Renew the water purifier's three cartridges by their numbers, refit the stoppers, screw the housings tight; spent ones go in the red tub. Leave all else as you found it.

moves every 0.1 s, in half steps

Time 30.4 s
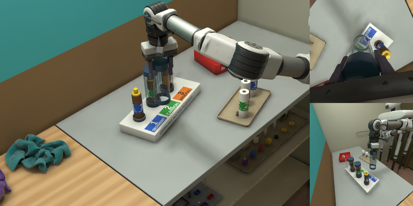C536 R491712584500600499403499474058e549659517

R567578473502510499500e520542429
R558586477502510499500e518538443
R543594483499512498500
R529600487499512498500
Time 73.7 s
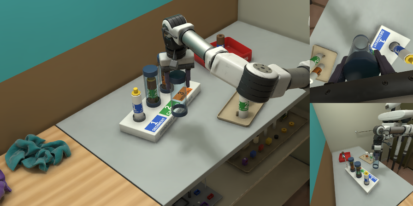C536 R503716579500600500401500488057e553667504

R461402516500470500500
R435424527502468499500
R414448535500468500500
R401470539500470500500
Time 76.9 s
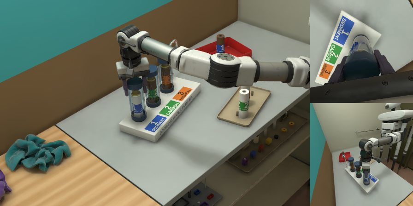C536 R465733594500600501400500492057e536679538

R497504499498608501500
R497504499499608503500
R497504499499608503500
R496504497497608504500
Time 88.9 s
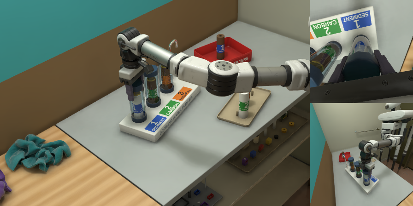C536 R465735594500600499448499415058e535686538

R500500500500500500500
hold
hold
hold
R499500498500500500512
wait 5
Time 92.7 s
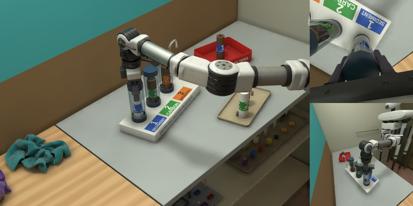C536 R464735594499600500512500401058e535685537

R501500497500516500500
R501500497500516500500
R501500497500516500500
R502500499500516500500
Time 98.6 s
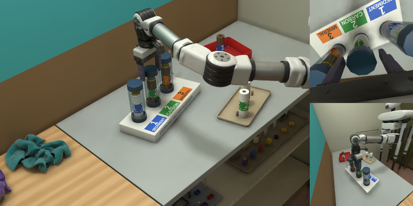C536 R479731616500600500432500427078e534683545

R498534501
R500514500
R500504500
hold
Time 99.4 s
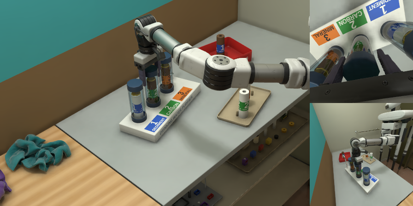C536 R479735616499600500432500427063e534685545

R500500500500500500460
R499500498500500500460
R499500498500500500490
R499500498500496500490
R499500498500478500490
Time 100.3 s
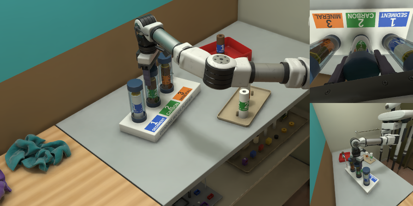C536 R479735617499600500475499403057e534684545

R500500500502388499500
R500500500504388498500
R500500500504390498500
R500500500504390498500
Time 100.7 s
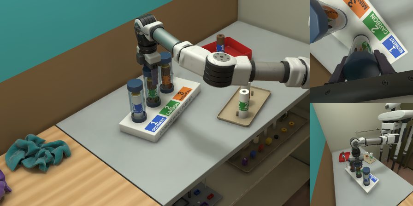C536 R479735616500600499553499415057e534683545

R500500500504390498500
R500500500504390500500
R498500501504390500500
R498500501503390501500
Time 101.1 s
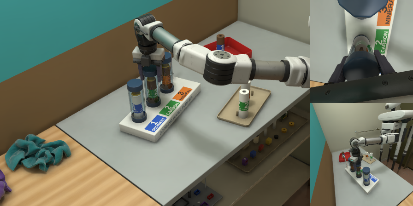C536 R479735616500600499598499479057e534681546

R498498501503390501500
R498500501503390501500
R498500501503390501500
R498498501503390501500
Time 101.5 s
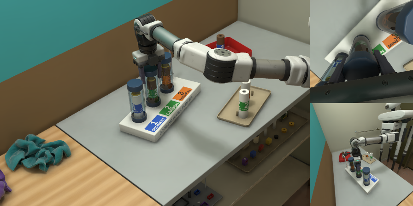C536 R479735616501600499583500555057e535679546

R498498501503390501500
R498498501503390501500
R498498501503390501500
R498498501503390501500
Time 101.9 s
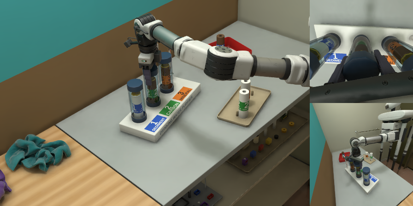C536 R479735616501600499518501598057e535677546

R498498501503390501500
R498498501503390501500
R498498501503390501500
R498498501503390501500
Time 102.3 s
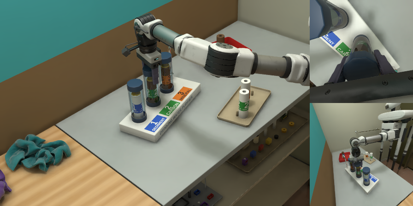C536 R479734616500600499442501581057e536674546

R498498501503390501500
R498498501503390501500
R498498501503390501500
R498498501503390501500
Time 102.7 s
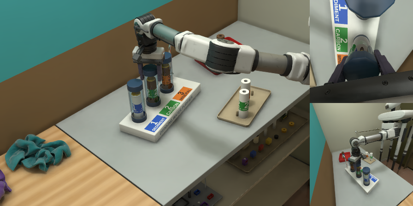C536 R479734616501600499401501515057e536671547

R498498501503396501500
R498498501503434501500
R498500501501476502500
R498500501501496502500e498506496
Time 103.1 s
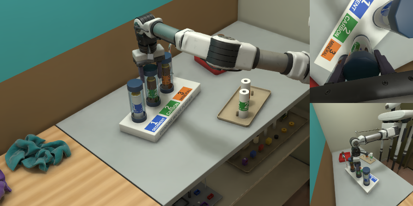C536 R479734616500600499406500466057e537669548

hold
hold
R498500501501502502512
hold
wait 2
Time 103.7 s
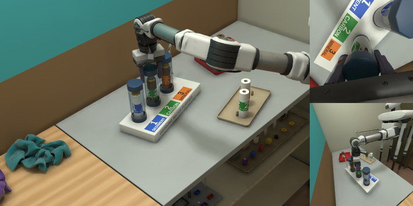C536 R479734616500600500406500466057e537670548

hold
hold
R502500499500508500500
R502500499500546500500
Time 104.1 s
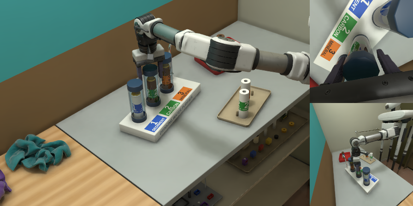C536 R479734616500600500405500468069e537670547

R500500500500588500500
R500500500500610500500
R500500500498614501500
R500500500498614501500
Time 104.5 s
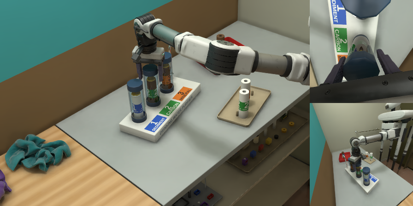C536 R479734616500600500408500538069e536673547

R500500500501614502500
R500500500501614502500
R499500498498614501500
R500500500498614501500
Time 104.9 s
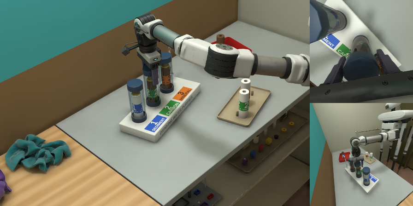C536 R479734616500600500466500594069e535675546

R500500500500612500500
R500500500500612500500
R500500500498614501500
R500500500499614503500
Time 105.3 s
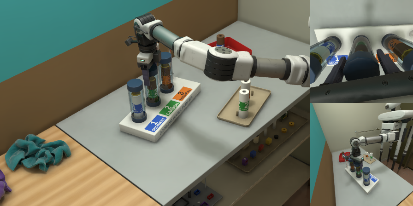C536 R479734616500600500536500593069e535678546

R500502500500614500500
R499500498500614500500
R500500500500614500500
R500500500498614501500
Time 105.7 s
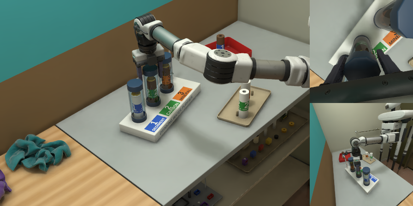C536 R479734616500600500593500536069e534680545

R500500500498614501500
R500500500501614502500
R500500500500614500500
R500500500500614500500
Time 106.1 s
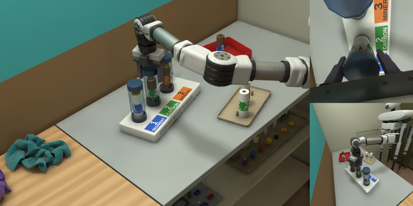C536 R479734616500600500584500446069e534682545

R501500502498614501500
R499500498498614501500
R500500500500614500500
R500500500500614500500
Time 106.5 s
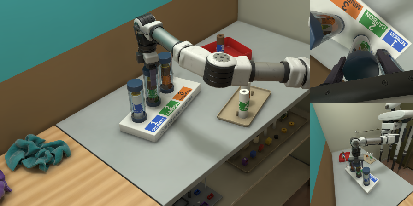C536 R479734616500600500517500401069e534683545

R500500500499614503500
R500500500499614503500
R500500500500606500500
R500500500500568500500
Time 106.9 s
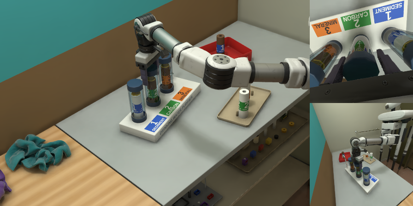C536 R479734616500600500447500415069e534684545

R500500500500526500500
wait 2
R500500500500500500460
R500500500500500500460
R500500500500500500460
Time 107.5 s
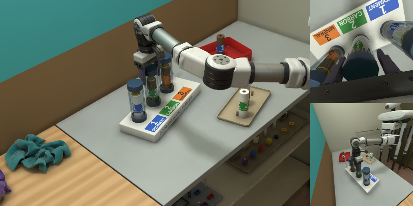C536 R479734616500600500431500428069e534684545

hold
R500500500500500500460
R499500498498498501490
R499500498498492501490
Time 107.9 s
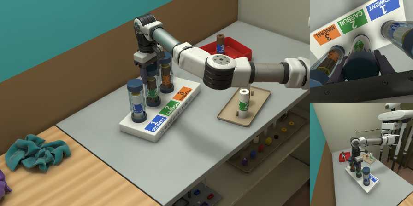C536 R479734617500600500432500427058e534684545

R499500498500454500490
R499500498500412500500
R499500498499390498500
R499500498499386498500
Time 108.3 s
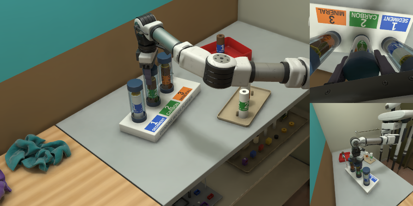C536 R479734617500600500477500403058e534684545

R500500500501384497500
R500500500501384497500
R500500500502386499500
R500500500502386499500
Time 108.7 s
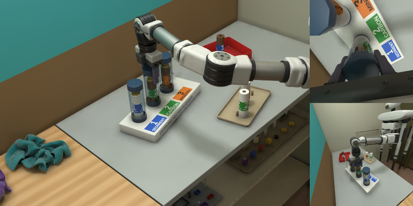C536 R479734616499600499557500418058e534682545

R500500500502386499500
R500500500502386499500
R500500500504386498500
R500500500504386498500
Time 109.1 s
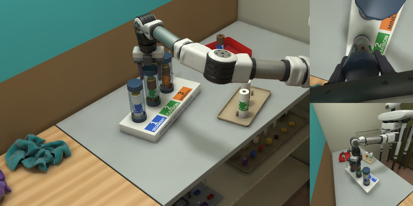C536 R479734616500600499600500497058e534680545

R498500501502386499500
R498500501502386499500
R498500501502386499500
R498500501502384499500
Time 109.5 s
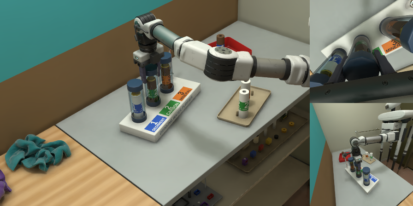C536 R479733616500600499570501572058e535678546

R498500501504384500500
R498500501504386500500e500498496
R498500501504386500500
R498500501504386500500
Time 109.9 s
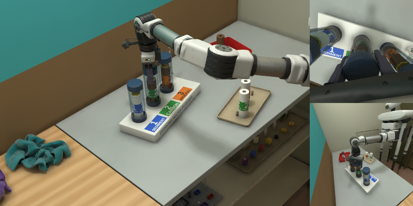C536 R479733616500600499504501600058e535676546

R498500501504386500500
R498500501504386500500
R498500501504386500500
R498500501504386503500
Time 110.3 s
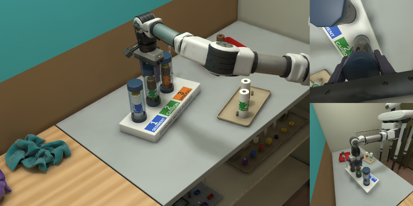C536 R479733616501600499422502563058e536674547

R498500501504386503500
R498500501504386503500
R498500501504386503500
R498500501502392504500
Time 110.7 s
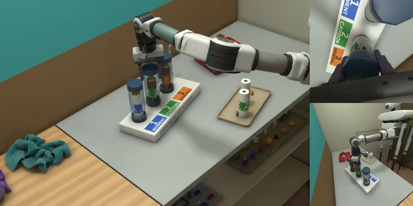C536 R479733616501600499400501495058e537671547

R498500501501432502500
R498500501501474502500
hold
hold
R498500501501500502512
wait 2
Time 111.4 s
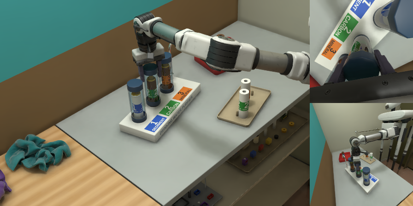C536 R479733616501600500406501465058e537670548

hold
hold
hold
R500500500501506502500
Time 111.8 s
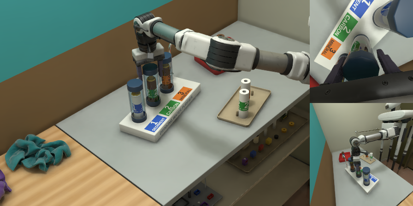C536 R479733617500600500406500465070e537670547

R500500500498534501500
R502500499498566501500
R500500500500584500500
R499500498500580500500
